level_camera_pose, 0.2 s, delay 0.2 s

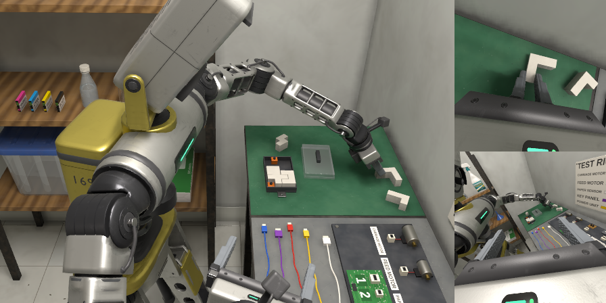R 68 538 456, 30 17 94, 94 12 -32, 110. L 462 878 1095, 58 81 7, 12 0 -99, 18. Base. Camera 880, 1 60 80, 100 -1 0
R517634364530517594594512468110 L616719524558581507512500401018 B500500500

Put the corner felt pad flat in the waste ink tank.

L616718524558581507512500401014
